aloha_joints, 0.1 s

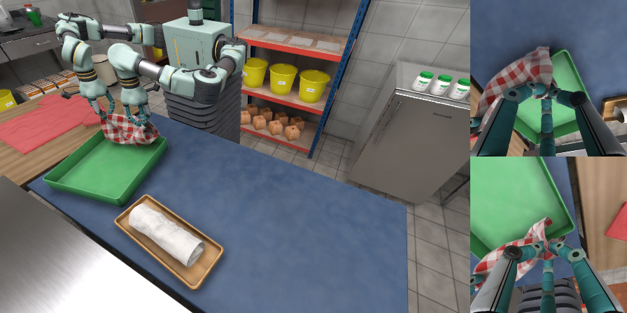R joints 106 29 -101 95 -109 101 -10, 523 -127 145, 3 1 -100, -73 -68 -3, 4, tips 0 -11 146, 3 3 147, -12 6 145. L joints 91 18 -78 98 -135 129 137, 483 44 146, 3 1 -100, -23 97 0, 4, tips 0 4 146, 13 -6 146, -8 -9 146. Torso joints 304. Base. Camera 927 698 647, -63 -34 -70, -49 87 1
[1.593, 0.323, -1.355, 1.719, -2.358, 2.243, 2.391, 0.03, 0.000, 0.004, 0.146, 0.013, -0.006, 0.146, -0.008, -0.009, 0.146, 1.858, 0.501, -1.768, 1.657, -1.903, 1.771, -0.175, 0.03, 0.000, -0.011, 0.146, 0.003, 0.003, 0.147, -0.012, 0.006, 0.145, 0.304, 0.000, 0.000, 0.000]

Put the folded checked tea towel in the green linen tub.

[1.563, 0.320, -1.401, 1.571, -2.403, 2.141, 2.294, 0.00, 0.000, -0.009, 0.139, -0.002, 0.001, 0.137, 0.006, 0.003, 0.136, 1.790, 0.418, -1.784, 1.455, -1.929, 1.700, -0.255, 0.00, 0.000, 0.001, 0.140, -0.014, -0.007, 0.134, 0.001, -0.001, 0.137, 0.304, 0.000, 0.000, 0.000]
